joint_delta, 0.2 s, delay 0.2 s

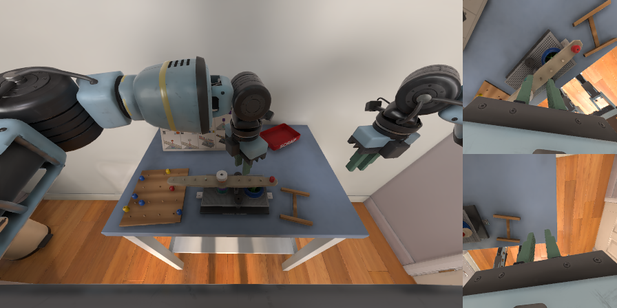R joints 132 65 -103 112 -81 91 -140, 448 -341 162, 0 0 -100, 11 -99 0, 21. L joints 123 8 -95 90 100 -87 23, 459 -31 146, 0 0 -100, -85 -52 -1, 28. Torso joints 436. Base. Head 0 46. Camera 178 0 488, 69 0 -72, 0 -100 0

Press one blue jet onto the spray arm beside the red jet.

R499500499500499499500500 L514651482592505500536500 B500500500 E500500
